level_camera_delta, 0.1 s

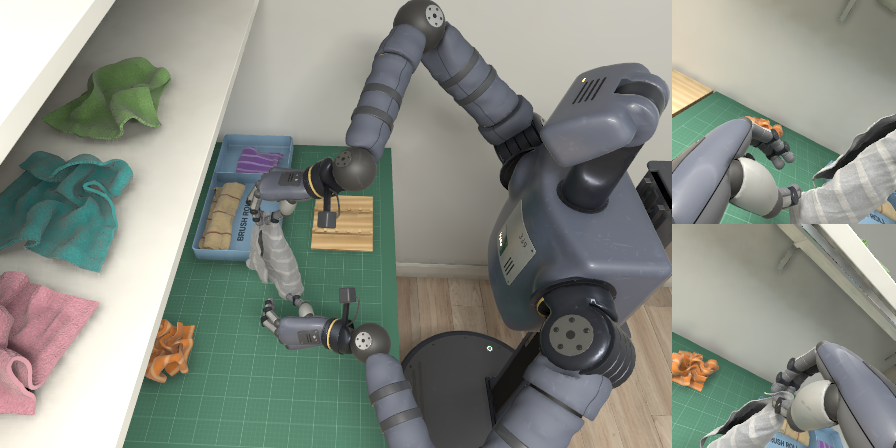R -133 702 581, -34 94 6, -92 -34 18, 0, tips 15 43 123, 23 56 125, 6 56 124, -10 43 56, -22 42 51. L -112 865 493, -40 41 82, 90 4 43, 25, tips 15 -27 125, 24 -66 125, 6 -67 125, -9 -40 67, -21 -39 60. Base. Camera 1840, 0 78 63, 100 0 0

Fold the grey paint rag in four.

R499500501500507500500t500506498i499496499m500497499r500500500l501499500 L498498512509491500501t500500500i500500500m500499500r500500500l500500500 B500500500
